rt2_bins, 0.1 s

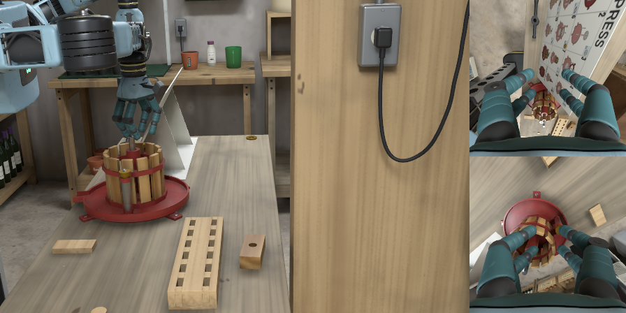R 358 -101 233, 1 0 -100, -74 -67 -1, 32, tips 19 -24 131, 19 24 131, -19 24 131, -19 -24 131. L 357 339 354, 1 0 -100, 100 -1 1, 40, tips 18 28 131, 19 -28 131, -19 -28 131, -19 28 131. Base. Camera 367 -1372 596, 16 93 -33, 98 -18 -3

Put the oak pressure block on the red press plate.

0 130 129 127 128 129 128 181 128 128 128 128 128 128 128 128 128 128 128 128 130 129 127 128 129 128 163 128 128 128 128 128 128 128 128 128 128 128 128 141 133 128
